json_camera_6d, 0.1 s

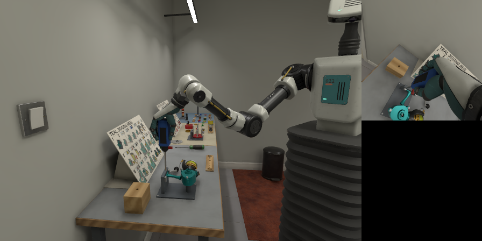R -66 64 818, 3 97 22, -99 0 14, 35, tips 16 23 124, 22 73 125, 4 73 126, -13 73 121, -28 69 109. Base. Camera 1300, -2 -98 -21
{"arm": {"position": [-0.066, 0.064, 0.818], "rotation": [-0.140, 0.226, -0.964, -0.990, -0.004, 0.142], "gripper": 0.035, "thumb": [0.016, 0.023, 0.124], "index": [0.022, 0.073, 0.125], "middle": [0.004, 0.073, 0.126], "ring": [-0.013, 0.073, 0.121], "little": [-0.028, 0.069, 0.109]}, "base": [0.000, 0.000, 0.000]}

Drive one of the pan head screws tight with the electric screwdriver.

{"arm": {"position": [-0.066, 0.063, 0.818], "rotation": [-0.140, 0.227, -0.964, -0.990, -0.005, 0.142], "gripper": 0.021, "thumb": [0.016, 0.061, 0.109], "index": [0.021, 0.049, 0.118], "middle": [0.005, 0.060, 0.121], "ring": [-0.012, 0.067, 0.120], "little": [-0.028, 0.069, 0.109]}, "base": [-0.032, -0.025, 0.015]}
